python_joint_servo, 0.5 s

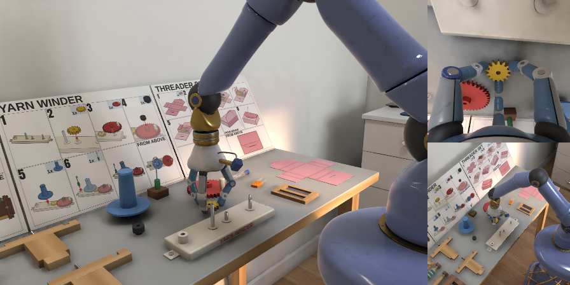R joints 3 34 1 107 -1 40 -50, 512 -11 13, 0 0 -100, 66 75 0, 40, tips 0 -29 145, 24 14 145, -24 14 145. Torso joints 493. Base. Camera 80 646 378, 51 -82 -26, -85 -52 -3
arm.servo_j([0.044, 0.595, 0.023, 1.859, -0.015, 0.690, -0.867])
arm.gripper.move(0.040)
arm.move_thumb(0.000, -0.029, 0.145)
arm.move_index(0.024, 0.014, 0.145)
arm.move_middle(-0.024, 0.014, 0.145)
torso.move(0.493)
base.move(0.000, 0.000, 0.000)

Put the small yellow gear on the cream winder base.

arm.servo_j([0.005, 0.505, -0.013, 1.873, 0.014, 0.766, -0.724])
arm.gripper.move(0.025)
arm.move_thumb(0.000, -0.022, 0.143)
arm.move_index(0.015, 0.009, 0.142)
arm.move_middle(-0.015, 0.009, 0.142)
